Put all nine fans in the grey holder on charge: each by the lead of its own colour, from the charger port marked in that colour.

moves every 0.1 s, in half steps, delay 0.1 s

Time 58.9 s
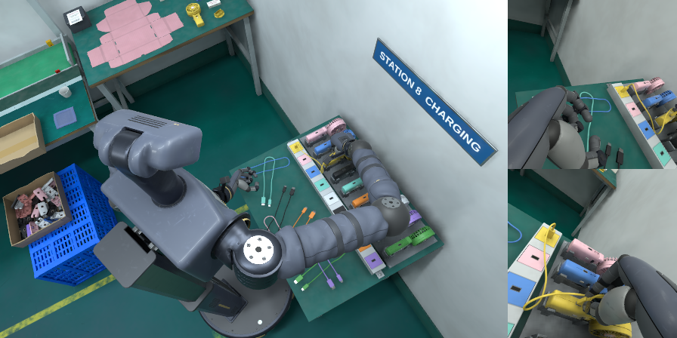C562 R540781404499600505471495596000t513539625i516555626m507545563r490542556l478542551e553695310 L465779378587549508520480404011t517472606i517434608m506456574r490460566l479460559e349748354

R498510495498510499500
R500512496498510499500e499478517
R500514496e499486508
R500514494
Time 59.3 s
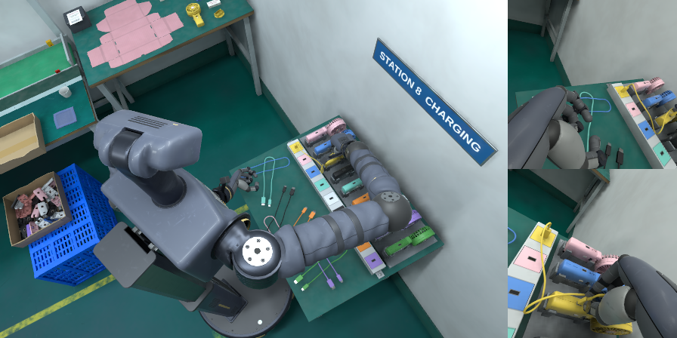C562 R540781403500600506478494597000t513540624i516555626m507545563r490543556l478542551e553691312 L465779378587549508520480404011t517472606i517434608m506456574r490460566l479460559e349748354

R500514494497502501500
hold
hold
Rt507526489i506471486
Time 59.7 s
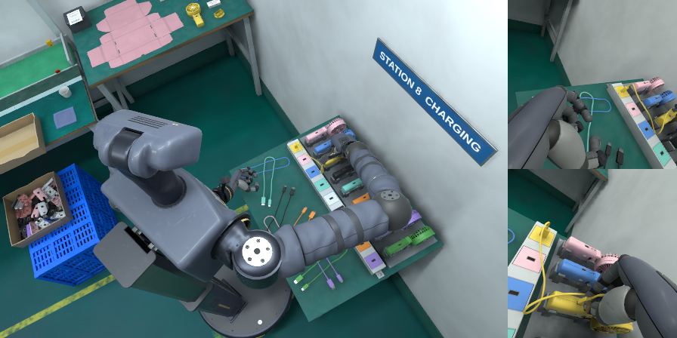C562 R540781403499600506479494598000t512540624i516555626m507545563r490543556l478542551e553690312 L465779378587549508520480404011t517472606i517434608m506456574r490460566l479460559e349748354

R497514492498498499500t508532484i508465481
R498516490t508533483i508464480
R499520491
R499524491
